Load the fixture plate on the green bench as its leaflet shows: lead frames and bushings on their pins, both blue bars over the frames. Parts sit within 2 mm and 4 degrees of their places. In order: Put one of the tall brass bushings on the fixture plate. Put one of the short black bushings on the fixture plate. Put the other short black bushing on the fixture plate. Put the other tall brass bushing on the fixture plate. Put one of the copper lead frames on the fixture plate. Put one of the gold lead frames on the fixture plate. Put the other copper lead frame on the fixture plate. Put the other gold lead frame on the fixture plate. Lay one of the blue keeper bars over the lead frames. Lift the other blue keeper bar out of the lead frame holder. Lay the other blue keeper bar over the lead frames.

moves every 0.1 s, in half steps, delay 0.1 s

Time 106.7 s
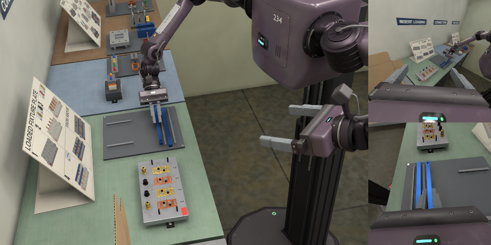C537 R454743572512568428401500484012e498642644 L536637423425529560562497578110e648603444

R505428444
R507446420
R506470402
R506488392
R506496394
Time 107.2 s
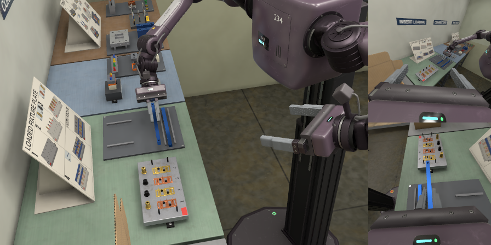C537 R455730552512568428401500484012e497639645 L537637423425529560562497578110e648603444

R506498394
R506496396
R508496396
R508498396e462534438
R506498394e462530432
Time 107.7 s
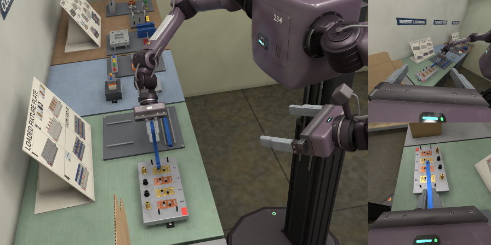C537 R456730522512568428401500484012e488650632 L536637423425529560562497578110e648603444

R506498394
R508500396
R508502400
R507506412
R504508428
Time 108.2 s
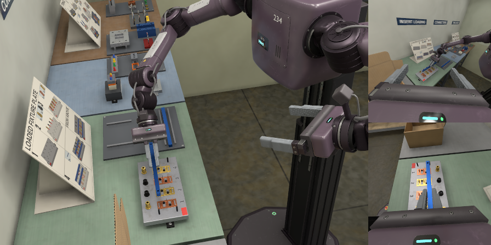C537 R458731493512568428401500483012e479659611 L536637422425529560562497578110e648603444

R502514458
R503518484
R502512500
hold
R500498504
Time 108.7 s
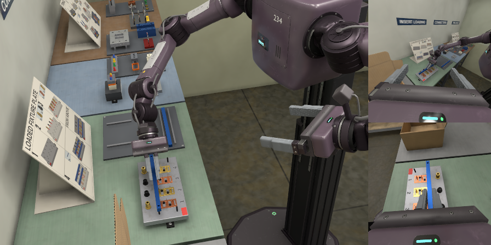C537 R458734484512568428401500484012e477662601 L537637423425529560562497578110e648603444

hold
hold
R500500504
R500502506
R500504506
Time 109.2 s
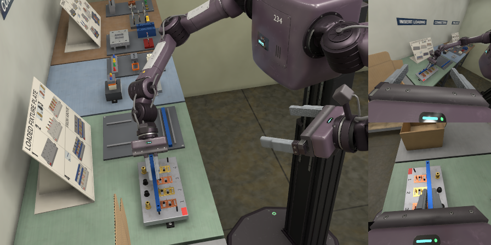C537 R458735485512568428401500484012e477662601 L537637422425529560562497578110e648603444

R500506504
R502508502
R502508502
R502506502
R502506502
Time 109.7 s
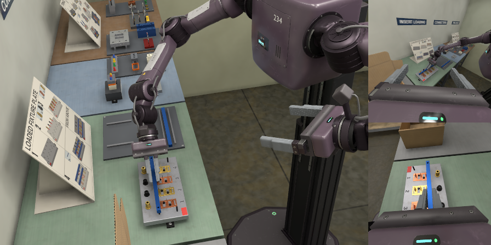C537 R458737485512568428401500484012e478663601 L537637422425529560562497578110e648603444

R502508502
R500508502
R500508502
R502506502
R502506502
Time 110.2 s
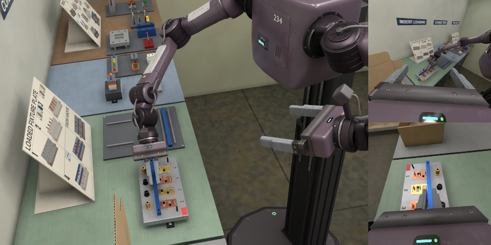C537 R457740485512568428401500484012e478664600 L537637422425529560562497578110e648603444

R502508502
hold
hold
hold
R500498502
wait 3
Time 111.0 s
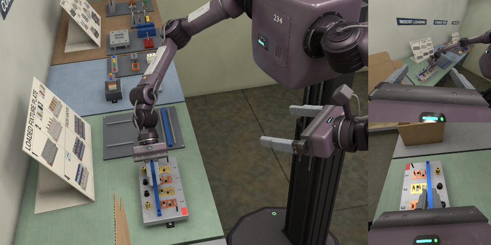C537 R457741485512568428401500484012e478665599 L537637422425529560562497578110e648603444

R502498502500500500510
hold
hold
hold
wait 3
R500482508
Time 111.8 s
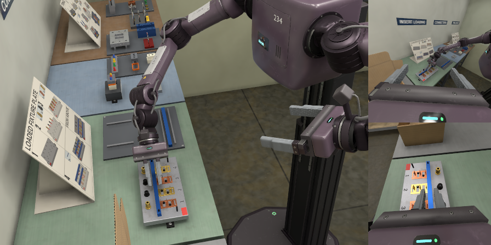C537 R458741485512568428401500484022e478664599 L537637422425529560562497578110e648603444

R501462518502502502500
R503460550510502503500
R507470587522500503503
R508482609528498504500
R509494617530498504500
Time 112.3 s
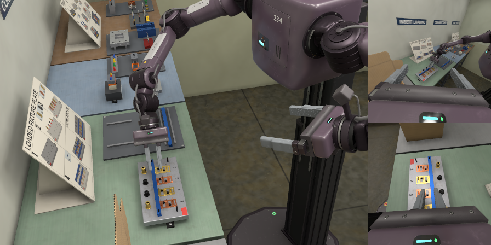C537 R458733498510576436401500485022e478659608 L537637422425529560562497578110e648603444

R507502619532500506500
R507504619532500506500
R507502619532498504500
R507502621532498504500
R507504621534500504500
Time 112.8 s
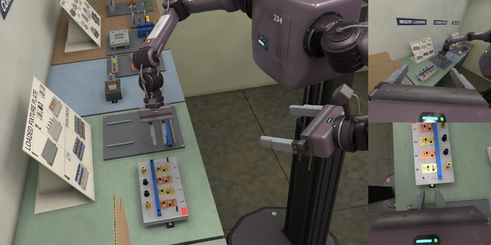C537 R460733530506592460401499484025e481648624 L537637422425529560562497578110e648603444

R507504621534500504500
R507502619532500506500
R507504619532500506500
R508512607530500504500
R507520591526498502500
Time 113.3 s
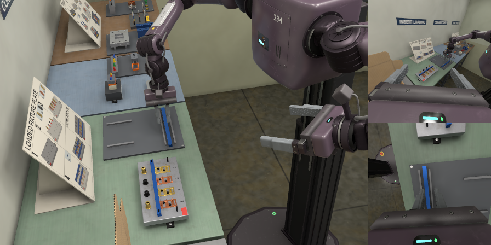C537 R461734562501599489401499484025e486641634 L537637423425529560562497578110e648603444

R505524558516498501500
R502526526508500502500
R502518506
R500506502502500500500
hold
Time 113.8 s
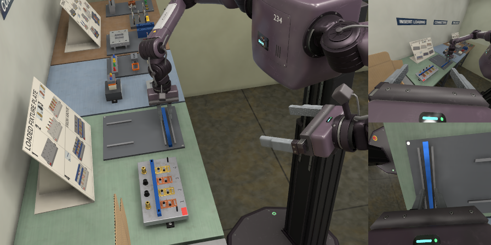C537 R462740573499600500401499483025e488641636 L536637423425529560562497578110e648603444

R502498502
hold
hold
R502514500
R502530500
R502536502
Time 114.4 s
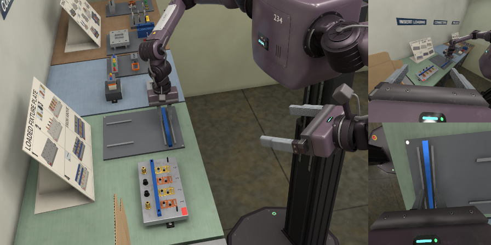C537 R462742573500600500401500483025e488642635 L537637423425529560562497578110e648603444

R500532502
R502522502
R502512502
hold
R502500500
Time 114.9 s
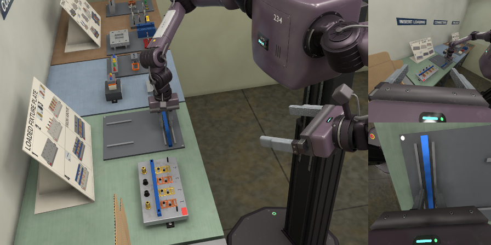C537 R462748573500600500401500483025e487645634 L536637423425529560562497578110e648603444

R502500500500500500475
hold
hold
hold
hold
hold
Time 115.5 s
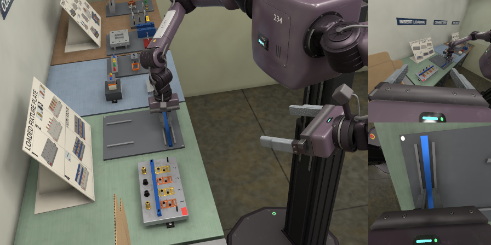C537 R462749573500600500401500483014e487645634 L537637423425529560562497578110e648603444

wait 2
R498476502498502504500
R494456502497504510500
R478452499497506522500
R460460496496508532500
R448474493496508534500
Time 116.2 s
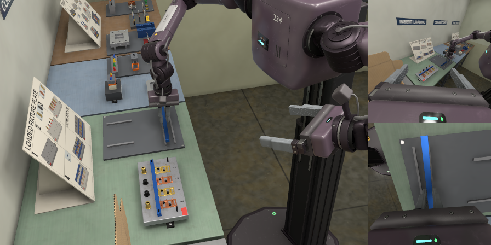C537 R460742572491600499401491486013e489642637 L536637423425529560562497578110e648603444

R442486493496510536500
R440494492496510538500
R440498492496508538500
R442498493498508536500e496506494
R442498493498510538500e493508490
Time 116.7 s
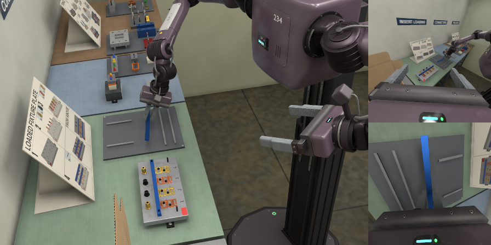C537 R443738570458591498409458495013e491641639 L536637423425529560562497578110e648603444

R440498492500510538500
R442502493500508538500
R442504493500508538500
R444508493502510536500
R452514493502508532500
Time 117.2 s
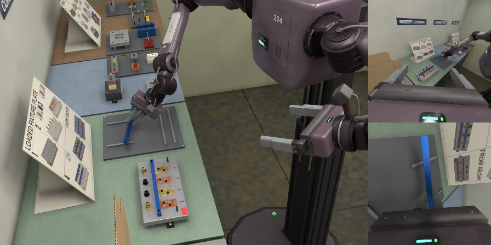C537 R427738568429571503429429503013e488646635 L536637423425529560562497578110e648603444

R462520496502506528500e465518446
R480524499501504520500e469516448
R494522500501502512500e478512461
R502514502502500506500
hold
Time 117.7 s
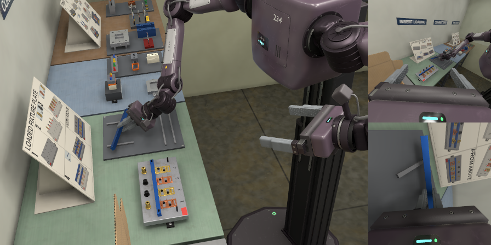C537 R418744566416554508446416505013e481651623 L536637422425529560562497578110e648603444

hold
R502498502
hold
R502502502
R502506502
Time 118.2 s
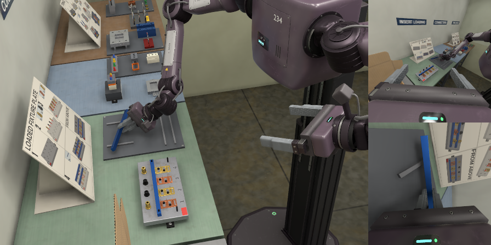C537 R418745566416553508447415505013e481651622 L537637423425529560562497578110e648603444

R502506500
R502504500
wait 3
R500500502
hold
R502502502
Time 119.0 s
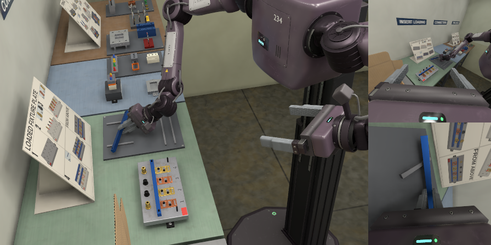C537 R418746566415553508447415505013e480652621 L537637423425529560562497578110e648603444

hold
hold
R502498502
hold
hold
hold
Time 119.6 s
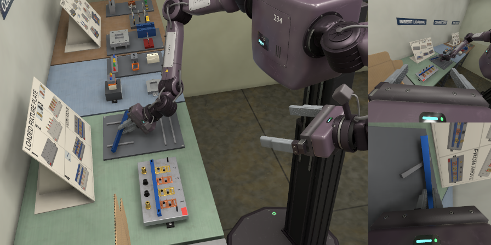C537 R418746566416553508447415505013e480652621 L536637423425529560562497578110e648603444

R500500502500500502510
R500500502500500502504
R502500502
R506500500
R510502501498500498500
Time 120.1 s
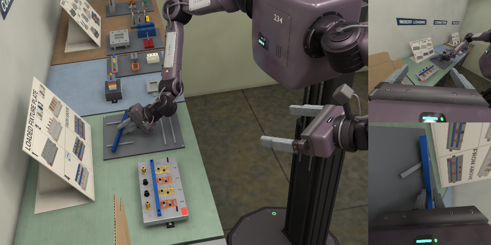C537 R418746566415552508448415505017e480652621 L537637423425529560562497578110e648603444

R512498501
R514494501498500498500
R518490501494498494500
R516488501491496489500
R512490501485492483500
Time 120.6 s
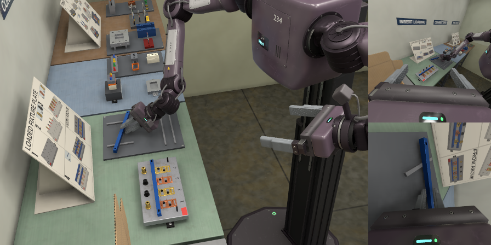C537 R422745566417556506445417507017e481650623 L537637422425529560562497578110e648603444

R508490502479490479511
R504490502475488477500
R502490502475488477500
R500490502477488477500
R500490502477488475500
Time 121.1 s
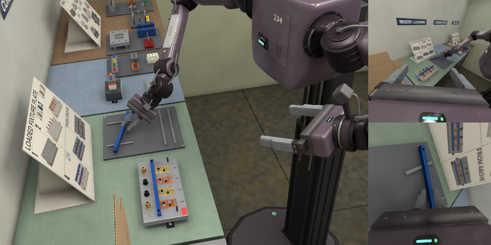C537 R423742566431571485428433516024e488644635 L537637423425529560562497578110e648603444

R500490504475488475500
R500492506475488477500
R498494506475488477500
R496494504475488475500
R496496506477488475500
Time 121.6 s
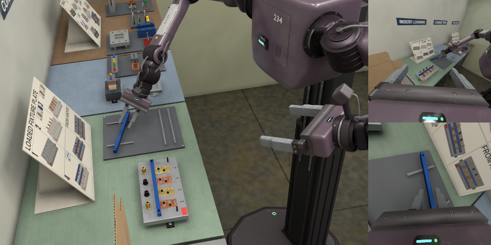C537 R422741567452578461413456520028e492638641 L537637423425529560562497578110e648603444

R498498506477488477500
R498498506477488477500
R498498506477488477500
R498498506477490479500
R498498504479490481500
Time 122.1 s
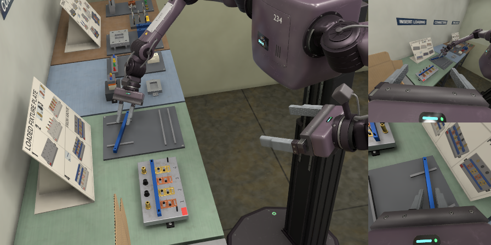C537 R421740568475576440403481517028e491639640 L536637423425529560562497578110e648603444

R500496504483490483500
R500496504485492485500
R500498504489494487500
R500498504492496492500
R498498506494498494500
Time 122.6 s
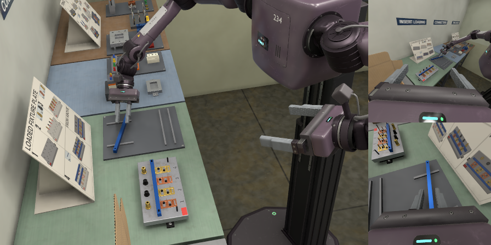C537 R420740569491569428401498511028e487642635 L536637423425529560562497578110e648603444

R498498504
hold
hold
R500510492500498500500
R501520484
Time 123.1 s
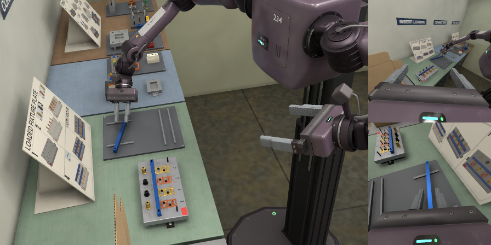C537 R419740570493568427401500510028e486643634 L536637423425529560562497578110e648603444

R501524480
R501520482
R503514486500498502500
R500508494
R502502498
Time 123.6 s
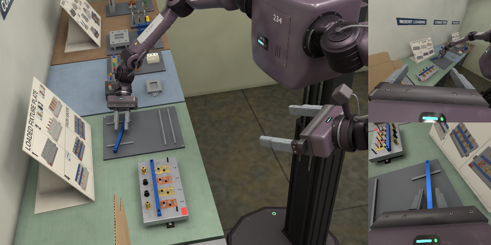C537 R419746565494568427400500508028e484646629 L536637423425529560562497578110e648603444

hold
hold
R502498500500500500472
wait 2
R502500502
hold
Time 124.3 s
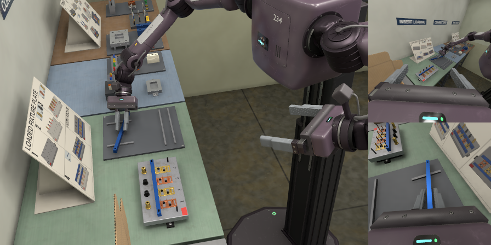C537 R419746565494568427400500508013e484647629 L536637423425529560562497578110e648603444

hold
hold
hold
R502478500
R504454496
R515436479500498500500
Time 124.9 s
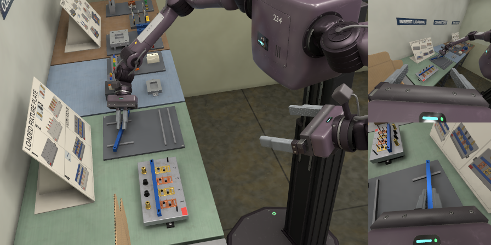C537 R419743565493568427400500509012e484646630 L536637423425529560562497578110e648603444

R533434456498494500500
R546450435498492500500
R553472423500492500500
R555488417500492500500
R557494417498492500500e487500485
